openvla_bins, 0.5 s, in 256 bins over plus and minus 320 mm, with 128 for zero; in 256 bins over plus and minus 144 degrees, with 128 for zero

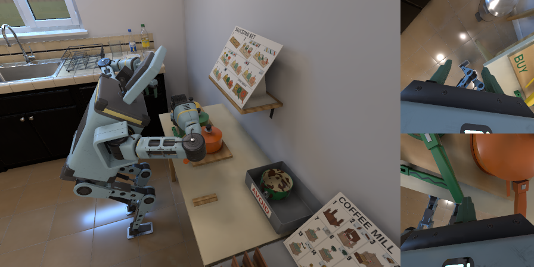R -107 -2 1189, 1 79 61, 79 37 -49, 0. L -367 -294 1546, 0 79 62, 87 31 -39, 70. Base. Camera 1602, -1 -79 -62

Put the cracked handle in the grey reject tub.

112 114 167 128 97 104 0 128 128 128 128 128 128 163 128 128 128
